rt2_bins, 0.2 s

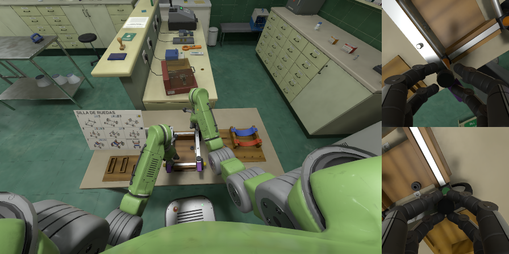R 547 -109 149, 0 0 -100, 86 -51 0, 4, tips 19 -10 145, 18 10 147, -18 9 146, -18 -9 146. L 359 72 153, 0 0 -100, -68 -74 0, 22, tips 19 19 146, 18 -19 146, -18 -17 147, -18 17 146. Base. Head -8 56. Camera 104 -10 820, 55 -8 -83, -14 -99 0

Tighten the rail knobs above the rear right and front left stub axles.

0 128 128 129 128 128 185 217 128 124 129 128 136 128 128 135 129 128 121 128 128 127 129 128 128 184 213 128 126 128 128 130 128 128 130 128 128 127 128 128 128 128 128 128
